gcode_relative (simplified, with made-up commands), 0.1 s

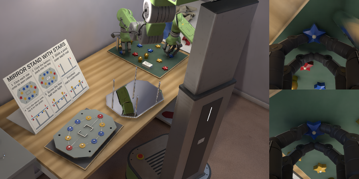R 406 -233 28, 10 -1 -100, 12 99 0, 17, tips 18 -16 146, 18 16 146, -18 6 142, -18 -6 142. L 564 2 28, -5 -9 -100, 89 -46 0, 17, tips 18 16 146, 18 -17 146, -18 -5 143, -18 6 143. Base. Camera -868 1036 1172, 60 -48 -64, -57 -82 8

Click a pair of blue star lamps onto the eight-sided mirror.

T1 G91 G1 X2.5 Y4.3 Z11.8 A0.0 B0.0 C0.0 S1.6
T2 G91 G1 X-0.1 Y-0.1 Z13.3 A0.0 B0.0 C0.0 S1.5
